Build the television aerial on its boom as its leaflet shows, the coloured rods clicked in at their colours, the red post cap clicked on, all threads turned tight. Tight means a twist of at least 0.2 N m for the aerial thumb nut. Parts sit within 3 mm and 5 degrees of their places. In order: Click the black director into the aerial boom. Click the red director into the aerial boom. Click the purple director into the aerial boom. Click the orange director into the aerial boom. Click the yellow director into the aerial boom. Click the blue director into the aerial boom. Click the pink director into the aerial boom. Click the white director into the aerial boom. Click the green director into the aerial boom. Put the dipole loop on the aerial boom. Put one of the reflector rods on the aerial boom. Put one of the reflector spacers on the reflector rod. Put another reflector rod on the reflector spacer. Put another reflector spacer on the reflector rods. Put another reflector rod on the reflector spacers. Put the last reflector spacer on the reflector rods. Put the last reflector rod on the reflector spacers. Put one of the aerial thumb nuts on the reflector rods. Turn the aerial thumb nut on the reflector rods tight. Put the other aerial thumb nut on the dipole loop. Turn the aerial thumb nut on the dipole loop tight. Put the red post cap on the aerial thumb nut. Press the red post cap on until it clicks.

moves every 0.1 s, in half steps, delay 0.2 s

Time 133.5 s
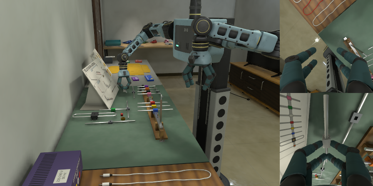C519 R471628648506597477596500528014t519485630i519516631m481506627r481495628e519531697 L555567465502600500418502557050t519533631i519467631m481467631r481533631e628532467

R587460393498430500500
R588468389498432498500e446510471
R588476387500432498500 Le500506500
R588480389500432500500
R590486389500434500500
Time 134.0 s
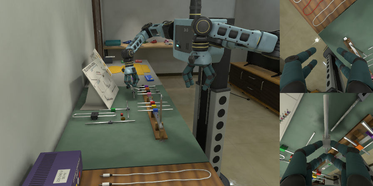C519 R487618628516597483573500569014t519485630i519516631m481506627r481495628e515532696 L555567465502600500418502557050t519533631i519467631m481467631r481533631e628532467

R592490389498434500500
R594496390498434500500
R595502394498432498500e408526380
R593506400500434498500e417532368
R584514415498438500500e435530372
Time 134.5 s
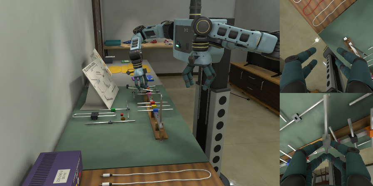C519 R504616606522597492535500594014t519485630i519516631m481506627r481495628e499536682 L555567465502600500418502557050t519533631i519467631m481467631r481533631e627532467

R570522434498444500500
R548528458498462500500
R526528480
R511520493
hold
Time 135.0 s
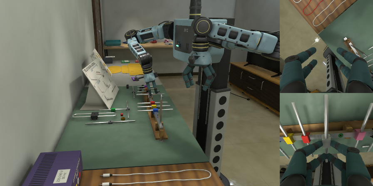C519 R519619590524597502495500600014t519485630i519516631m481506627r481495628e486542659 L555567465502600500418502557050t519533631i519467631m481467631r481533631e627532467

hold
hold
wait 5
R500500504
hold
hold
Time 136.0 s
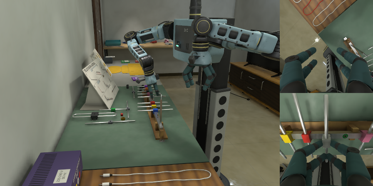C519 R520621588524597502492500600014t519485630i519516631m481506627r481495628e485543657 L555567465502600500418502557050t519533631i519467631m481467631r481533631e627532467

hold
R500502502500498500500
R500506502502498500500
R500510502
R500514504
R500516502
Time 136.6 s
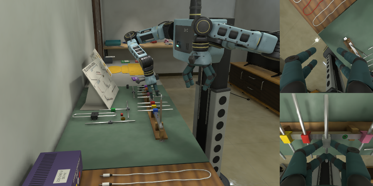C519 R520622589524597502491500600014t519485630i519516631m481506627r481495628e485544657 L555567465502600500418502557050t519533631i519467631m481467631r481533631e627532467

R500518502
R502518502
R502516502
R502514502
hold
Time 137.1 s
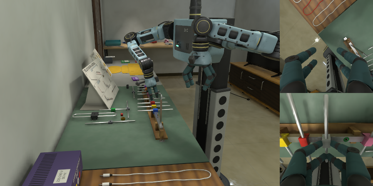C519 R519625589524597503491499600014t519485630i519515631m481506627r481495628e485545656 L555567465502600500418502557050t519533631i519467631m481467631r481533631e627532467

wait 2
R500502504t500511496i500482492m500490495r500510495
R500500504t500504499i500494498m500496499r500504499
Rt500499500i500501500m500501500r500499500
R502498502t500497500i500503500m500503500r500497500
R500492504t500496500i500505500m500504500r500496500
R500484504
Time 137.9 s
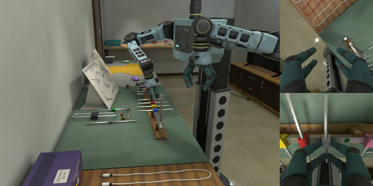C519 R519626589523597503491499600016t518484631i519516631m481507628r481494628e486546656 L555567465502600500418502557050t519533631i519467631m481467631r481533631e627532467

R500476504i500502500
R500476502m500507501r500492501
R500482502m500508502r500491502
Rt500499500m500508502r500491502
Rm500506502
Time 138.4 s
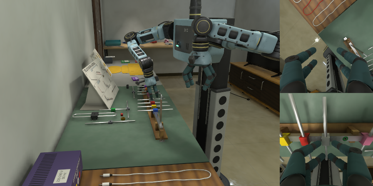C519 R519623589524597503491499600024t518480631i519521631m481512628r481489629e486544657 L555567465502600500418502557050t519533631i519467631m481467631r481533631e627532467

R502498502r500496501
hold
hold
Rt500504500i500496500m500496500r500504500
R500502502
Ri500496500m500496500
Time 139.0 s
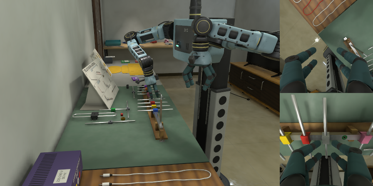C519 R519622589524597503491499600025t518479631i519521631m481520631r481479631e485544657 L555567465502600500418502557050t519533631i519467631m481467631r481533631e627532467

R502504502t500504500i500496500m500496500r500504500
Ri500496500m500496500r500504500
R502504502t500504500i500496500m500496500r500504500
R502508502t500504500i500496500m500496500r500504500
R502514502t500504500i500496500m500496500r500504500
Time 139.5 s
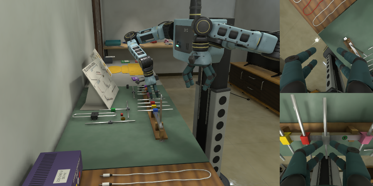C519 R519623589524597503491499600014t518485631i519515631m481515631r481485631e485544657 L555567465502600500418502557050t519533631i519467631m481467631r481533631e627532467

R502518502t500504500i500496500m500496500r500504500
R502520504i500495500m500496500r500504500
R502522504t500503501m500496500r500504500
Rt500504501m500496501r500504501
Ri500494499m500496500r500504500
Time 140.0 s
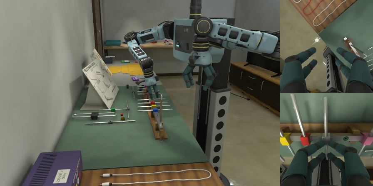C519 R519624589523597502491500600006t518489630i519512631m481509631r481491631e486544656 L555567465502600500418502557050t519533631i519467631m481467631r481533631e627532467

Rt501505500
Rt501505500i500493499
hold
R501520508t501495500i500501499m500507500r500493500
R501512510t501481499i500514498m500519499r500481499
R499502510t501470498i500525497m500525499r500475499
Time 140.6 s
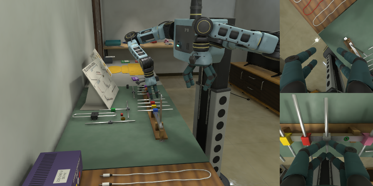C519 R519624588522598502491500600005t518491632i519513632m481507632r481493632e486545656 L555567465502600500418502557050t519533631i519467631m481467631r481533631e627532467

R494482505t501468499i500528498
R484460501t500484500i500512500
R458458496t500500501i500501501m500505500r500495500
R427472490t499506501e494468503
R395490483500500498500t500506501
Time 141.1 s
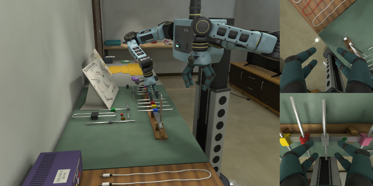C519 R518622589523597503491499600061t519460629i519537630m481531631r481469631e486544657 L554567465502600500418502557050t519533631i519467631m481467631r481533631e627533467

R373504477
R364512474
R362516474
R362520474
R362524474
